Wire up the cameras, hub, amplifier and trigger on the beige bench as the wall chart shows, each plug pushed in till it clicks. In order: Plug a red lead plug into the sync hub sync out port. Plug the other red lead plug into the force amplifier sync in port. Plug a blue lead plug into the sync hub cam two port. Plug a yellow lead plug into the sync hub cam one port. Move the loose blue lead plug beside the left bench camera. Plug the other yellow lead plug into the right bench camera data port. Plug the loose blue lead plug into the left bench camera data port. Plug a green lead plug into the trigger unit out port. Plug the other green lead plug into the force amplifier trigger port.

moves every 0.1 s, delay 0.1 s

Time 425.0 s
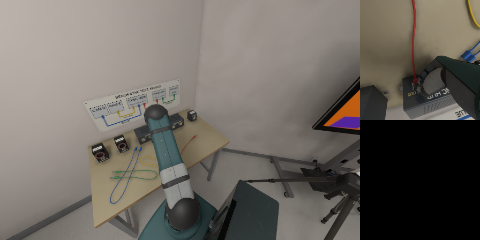C540 R449693432506532595450583476001t515534623i516556625m506545562e474575349 E447539

Rt504531486i507468482
R496498508
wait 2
R498499504
R500500501
R501500500
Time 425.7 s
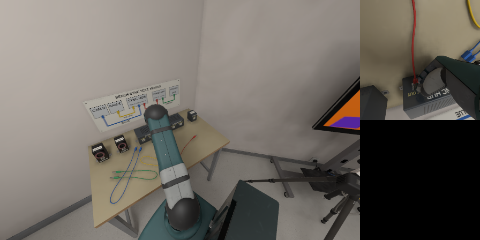C540 R450693431506531595450583476001t515534623i516555625m506545562e474575348 E447539

R501500499
hold
Rt504525490i505474487
Rt503518494i503481492m500500499
Rt503513496i503485494
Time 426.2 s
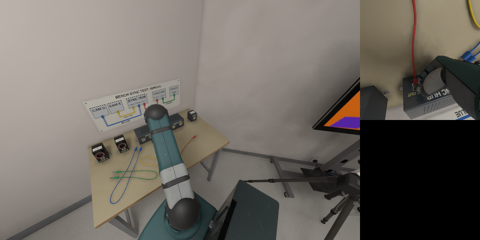C540 R450693431506531595450583476001t514534623i516556625m506545562e475575348 E447539

hold
Rt503517494i496481491m500500501
Rt502509497i500490496
Rt501500500i502499500m500500501
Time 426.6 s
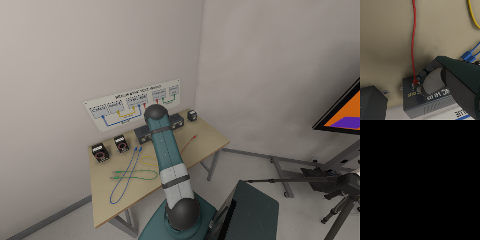C540 R450693431506531595450583477002t514534624i521556626m507545562e474575348 E447539

Rt501498500i499503500m500500499
Rt501496500i501504500m500500499
Rt502494500i500508500m500499502
Rt501494500i495508500m500498507
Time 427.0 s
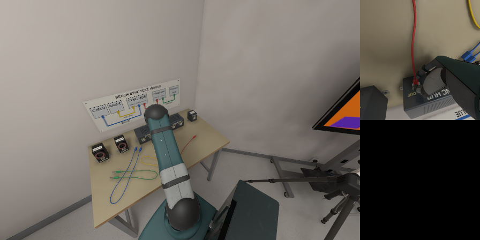C540 R450693431506531595450583477005t514531624i524557626m506545562e475575348 E447539

Rt500499501i494506500m500498508
Rt500501501i494502500m500499507
Rm500500506
Ri497500500
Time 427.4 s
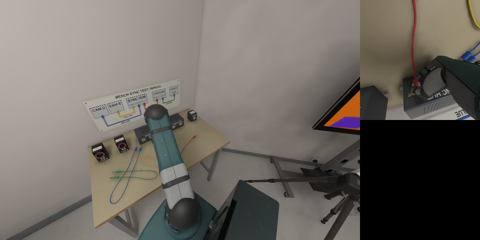C540 R450693431506531595450583476012t515527624i518565626m506543570e475575348 E447539

hold
Rm500500501
hold
Rm500500501
hold
R500498495t500497500i500503500
R501496486
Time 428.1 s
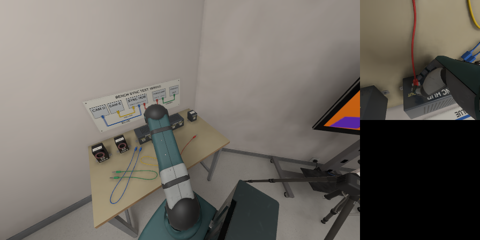C540 R450693431506531595450583476011t515528625i515565626m507543574e475575348 E447539

R504493479500501501500t500498500
R509491476499504503500
R520490483498511508500
R535490496497521514500
